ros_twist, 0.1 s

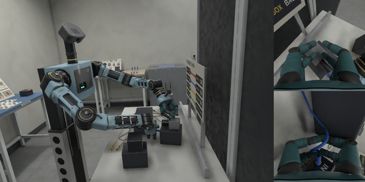R 535 3 885, -1 75 -66, -6 66 75, 0, tips 19 -2 109, 19 7 111, -19 7 108, -19 -8 109. L 665 -46 1017, 49 -52 -70, -73 -69 0, 14, tips 19 15 131, 19 -15 131, -19 -15 131, -19 14 131. Base. Camera 747 -1011 1434, -27 93 -26, 96 26 -8

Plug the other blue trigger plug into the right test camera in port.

right_twist: {linear: {x: -0.023, y: 0.007, z: 0.000}, angular: {x: 0.00, y: 0.00, z: 0.00}}
right_gripper: {position: 0.000}
right_thumb: {thumb_x: 0.000, thumb_y: 0.000, thumb_z: 0.000}
right_index: {index_x: 0.000, index_y: 0.000, index_z: 0.000}
right_middle: {middle_x: 0.000, middle_y: 0.000, middle_z: 0.000}
right_ring: {ring_x: 0.000, ring_y: 0.000, ring_z: 0.000}
left_twist: {linear: {x: 0.000, y: 0.000, z: 0.000}, angular: {x: 0.00, y: 0.00, z: 0.00}}
left_gripper: {position: 0.014}
left_thumb: {thumb_x: 0.000, thumb_y: 0.000, thumb_z: 0.000}
left_index: {index_x: 0.000, index_y: 0.000, index_z: 0.000}
left_middle: {middle_x: 0.000, middle_y: 0.000, middle_z: 0.000}
left_ring: {ring_x: 0.000, ring_y: 0.000, ring_z: 0.000}
cmd_vel: {linear: {x: 0.000, y: 0.000}, angular: {z: 0.00}}
